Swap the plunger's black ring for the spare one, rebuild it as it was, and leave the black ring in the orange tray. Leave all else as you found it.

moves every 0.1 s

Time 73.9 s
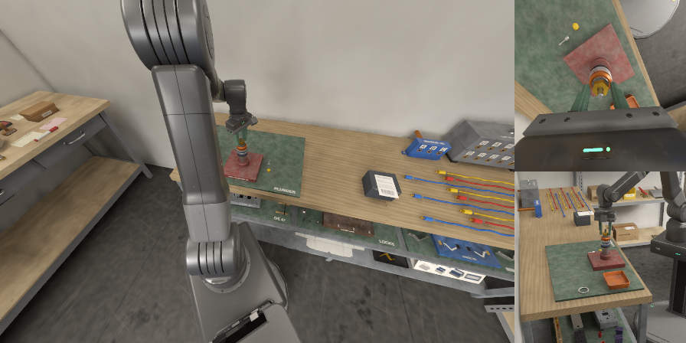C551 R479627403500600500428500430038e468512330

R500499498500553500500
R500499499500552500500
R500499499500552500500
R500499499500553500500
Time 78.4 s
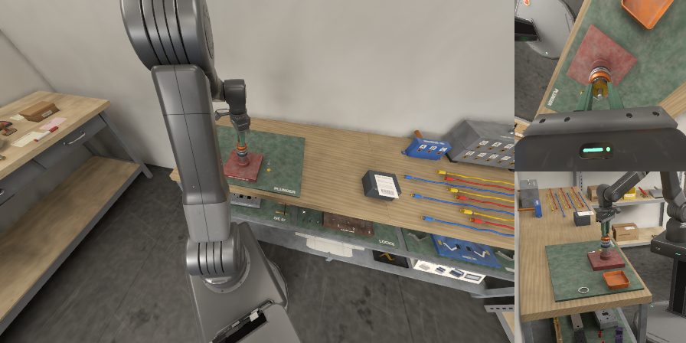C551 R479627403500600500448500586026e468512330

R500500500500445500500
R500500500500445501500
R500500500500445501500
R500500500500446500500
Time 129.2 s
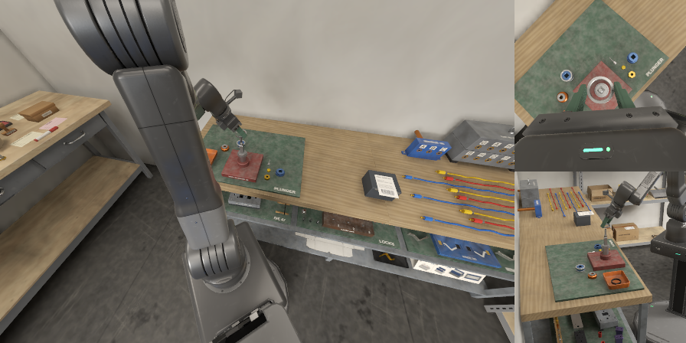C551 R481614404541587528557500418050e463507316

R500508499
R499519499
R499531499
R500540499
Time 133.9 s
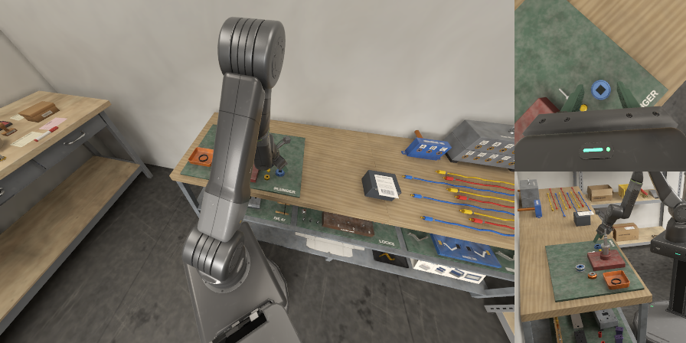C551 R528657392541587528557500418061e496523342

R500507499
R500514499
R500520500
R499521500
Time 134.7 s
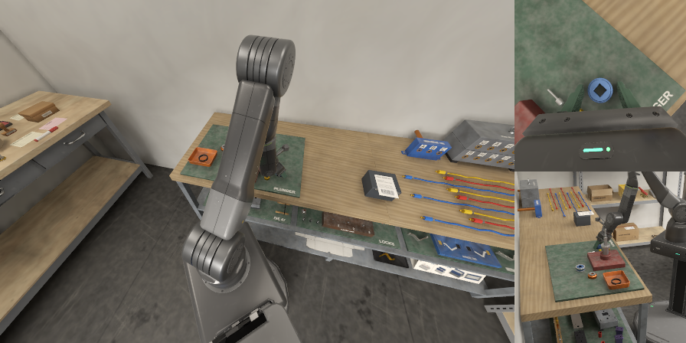C551 R528668392541587528557500418061e503530350

hold
R500499499500500500482
hold
hold
hold
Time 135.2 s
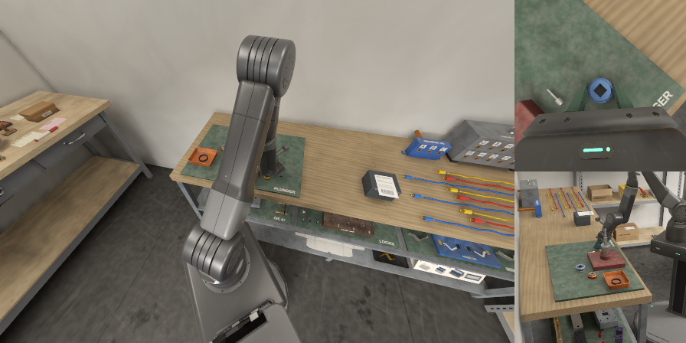C551 R528668392541587528557500418047e503530350

hold
hold
R499500499501500500495
hold
hold
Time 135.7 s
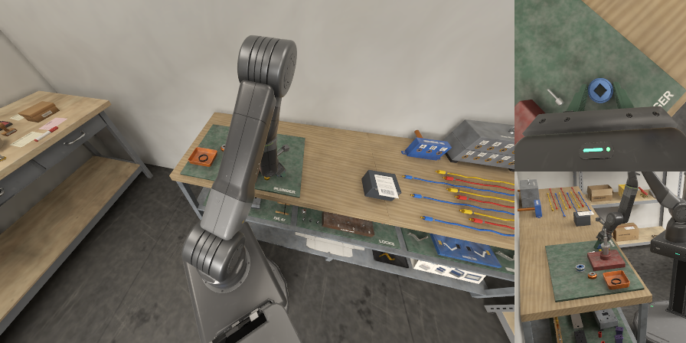C551 R528668392541586529557501418047e503530349

hold
R499488499
R499475499
R498461500
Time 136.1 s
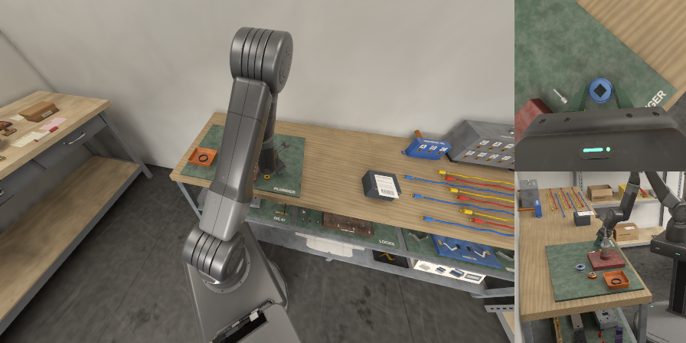C551 R528661392541587529557500418047e500527346

R495452501
R484452503
R473456505
R466461507
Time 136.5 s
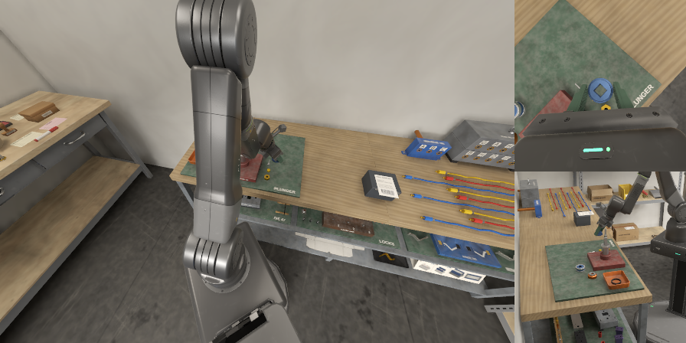C551 R520641395541586529557501418047e484515333

R463463508
R462464508
R462465507
R462465507
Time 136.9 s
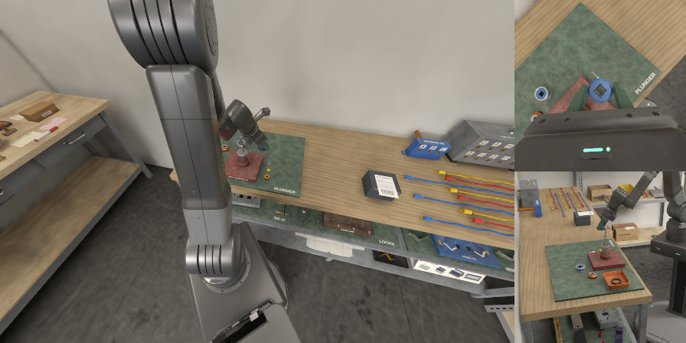C551 R504626398541586529557500418047e471509322

R462465508
R459471509
R458478510
R464487509
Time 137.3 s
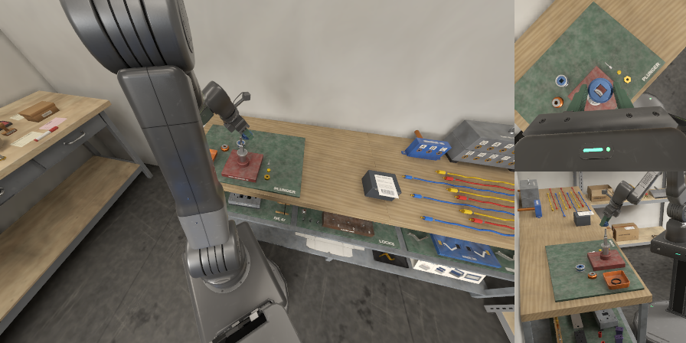C551 R486614403541586529557500418047e465506315

R473495506
R485499503
hold
hold
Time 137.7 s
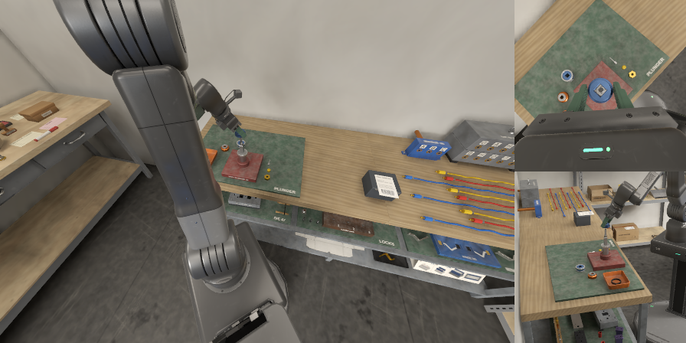C551 R480614404541587529557500418047e463507315

hold
R501507499
R501516499
R500525499
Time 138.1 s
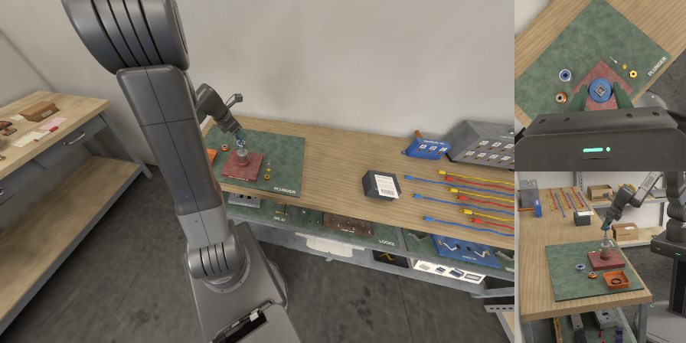C551 R481619404541586529557500418047e462508318

R499529499
R500523499
R500512499
R500506498
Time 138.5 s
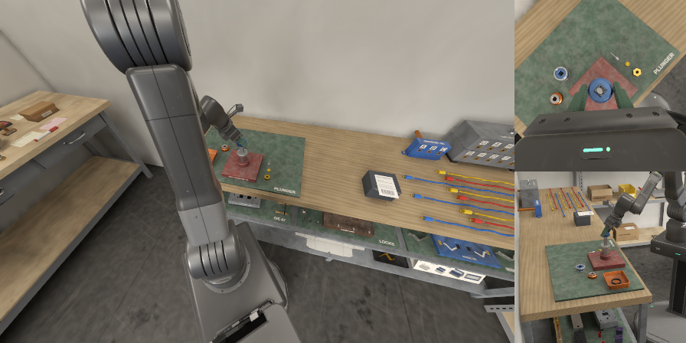C551 R481628404541586529557500418047e461510324

R500504499
R500502499
hold
hold
hold
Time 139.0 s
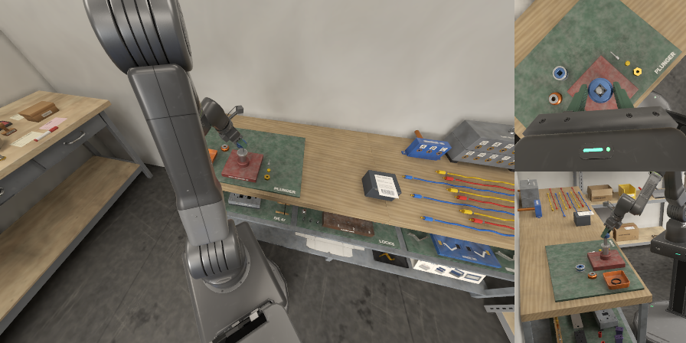C551 R481629404541587529557500418047e461511326

hold
R500509499
R500520499
R500525499
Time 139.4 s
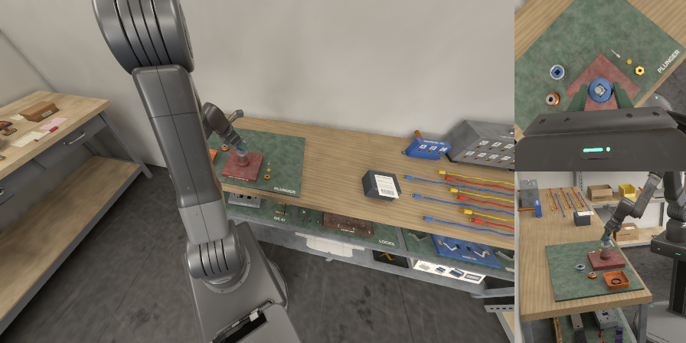C551 R481635404541586529557500418047e460512329

R500522499
R500515499
R500508499
R500503498
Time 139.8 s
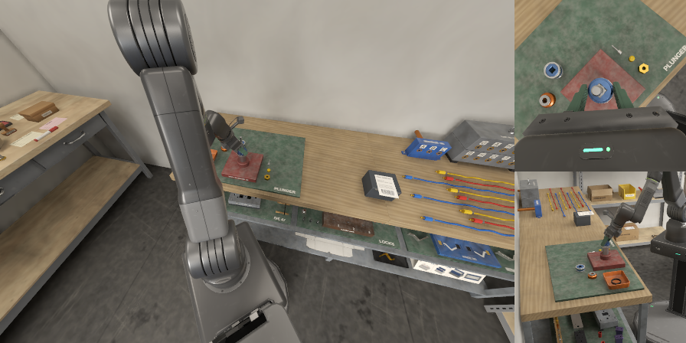C551 R481641404541586529557500418047e459516335

hold
hold
R500499499
R500500499500500500515
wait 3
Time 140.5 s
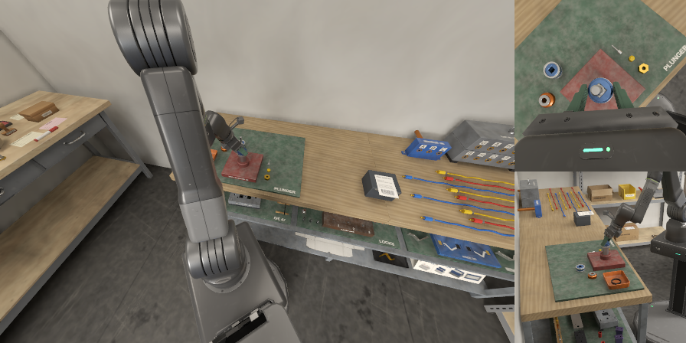C551 R481641404541586529557500418047e459516335

hold
hold
hold
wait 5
R491495493500500500503
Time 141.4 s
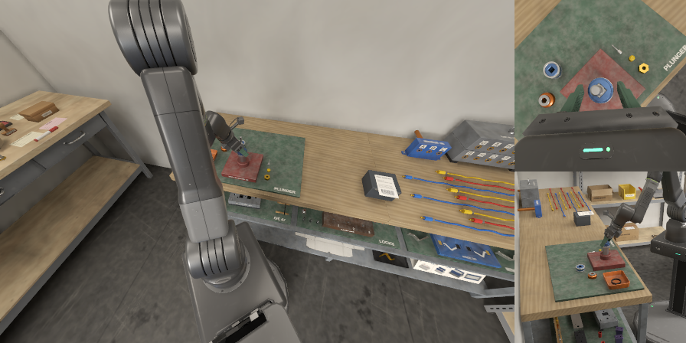C551 R481641404541587529557500418062e459516335

R480491486
R470487481
R466487483
R471492501
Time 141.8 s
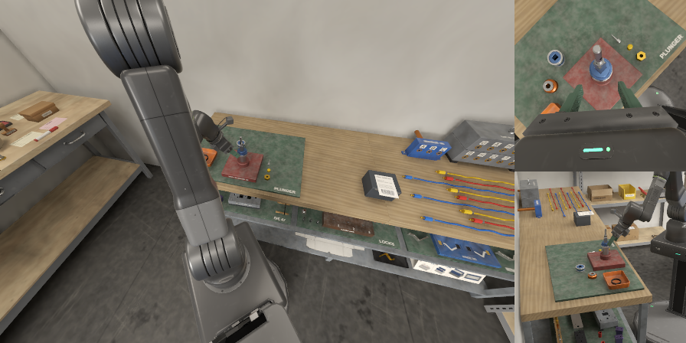C551 R469637397541586529557500418065e454513328

R481498523
R489504542
R492506550
R493506553
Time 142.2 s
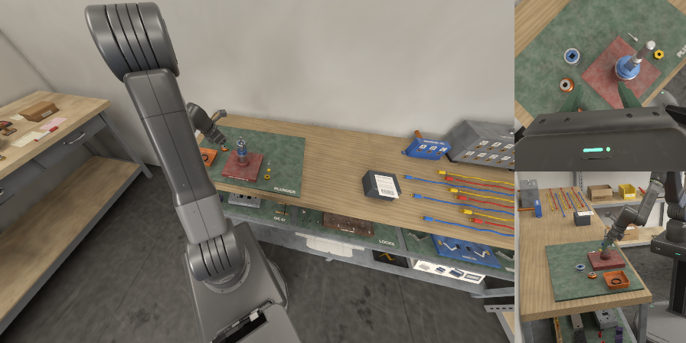C551 R463637410541587528557500418065e450519337

R494507552
R501512549500499500500
R510517544
R522525535
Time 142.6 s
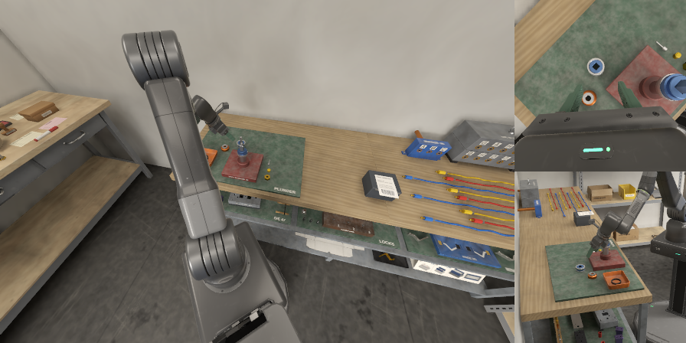C551 R463643435541587528557499418065e448530352

R530529526
R529526518
R521519513
R510509506
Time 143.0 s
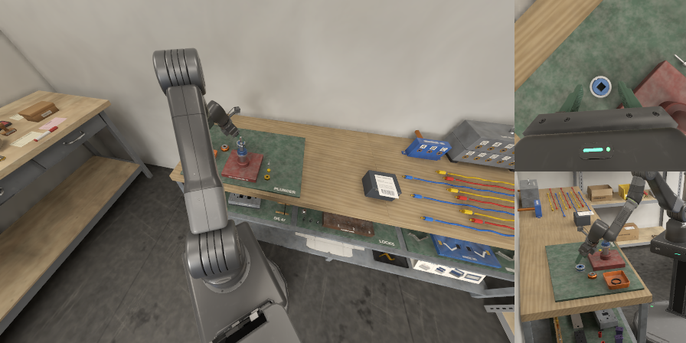C551 R473654444541587528557499418065e453539363

R503501501
hold
hold
R500508498
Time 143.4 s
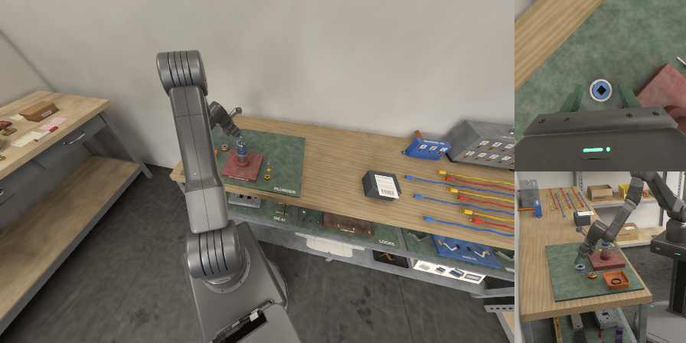C551 R475655445541587528557500418065e454540363

R500517498
R500524499
R500525499
R500520498
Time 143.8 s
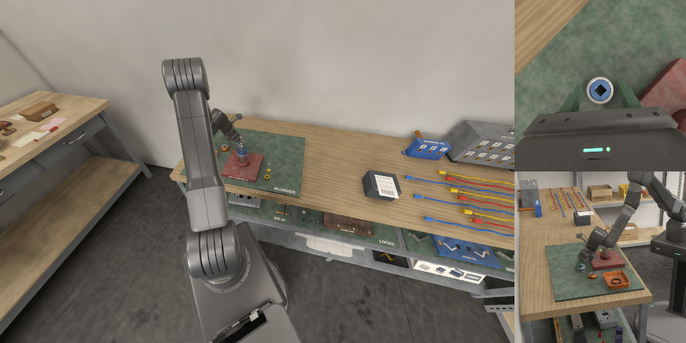C551 R475664445541587528557500418065e453545368

R500511498
R500504499
R500501499
hold
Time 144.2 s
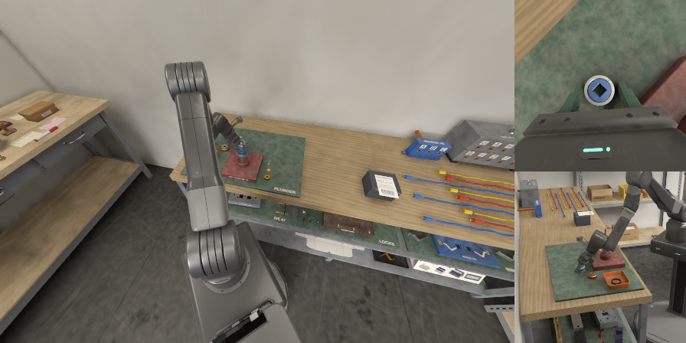C551 R475669445541587528557500418065e453548369

R500499499500500500481
hold
hold
hold
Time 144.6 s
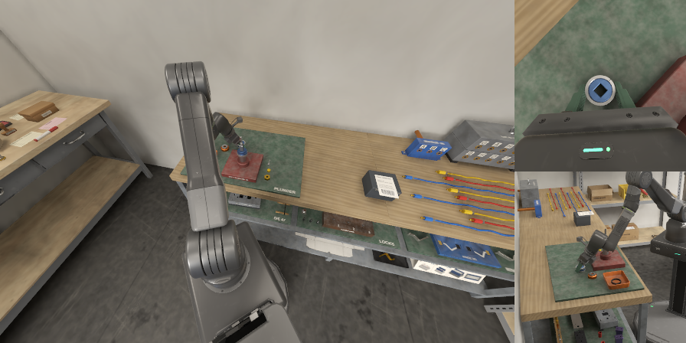C551 R475668445541587528557500418051e453548369

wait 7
R500497498
R500487497
R500474494
R501461485
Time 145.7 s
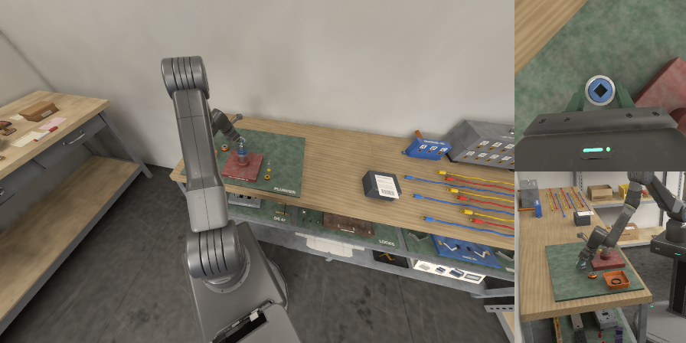C551 R475661443541587528557500418051e453544366

R503453477
R503451472
R503453470
R503453470500501500500
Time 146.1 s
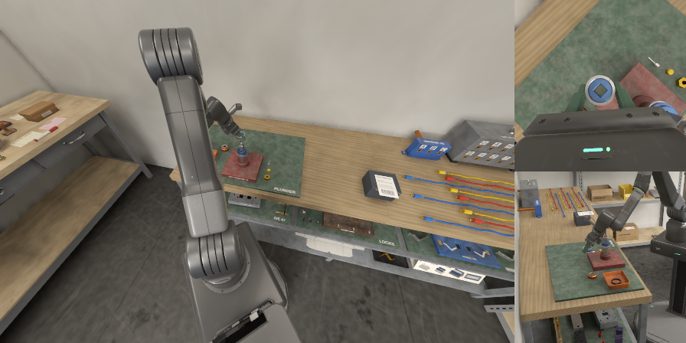C551 R477641431541587529557500418051e456527351

R504453471
R504453470
R504454469
R505459465
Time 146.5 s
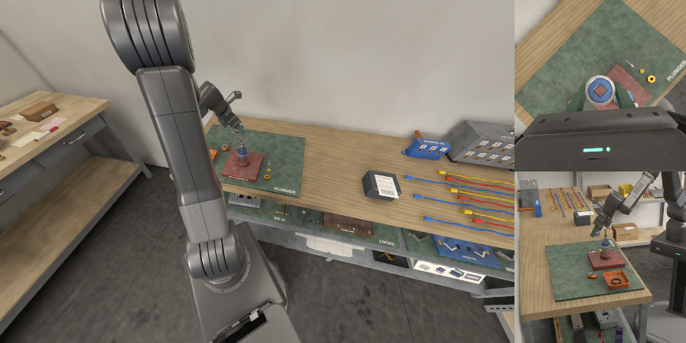C551 R479621418541587529557501418051e459514332

R505468461
R505481463
R504493470
R502498483
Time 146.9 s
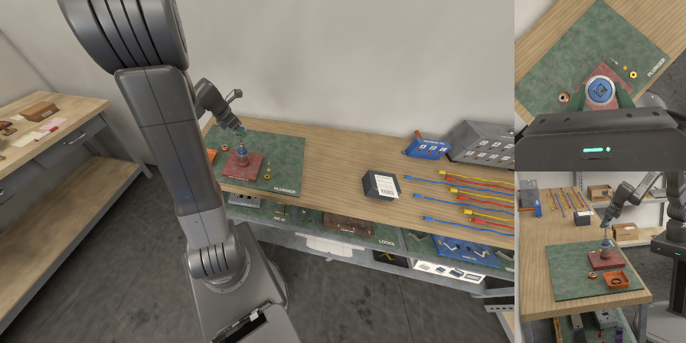C551 R481614404541587528557500418051e463507317

hold
hold
hold
hold
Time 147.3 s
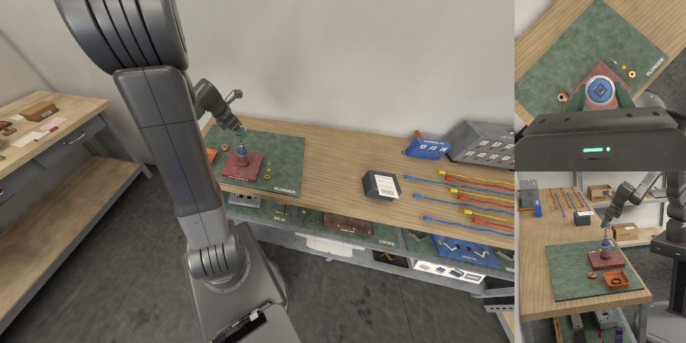C551 R481614404541587528557500418051e463507315

R499508499
R499518499
R499528500
R500533499
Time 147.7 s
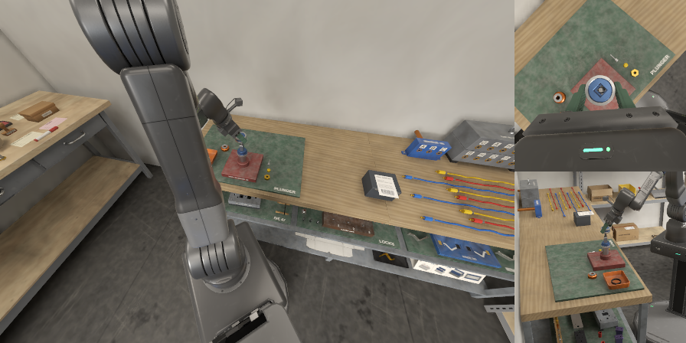C551 R480624404541587528557500418051e462509321

R500526499
R500514499
R499507498
R500504498
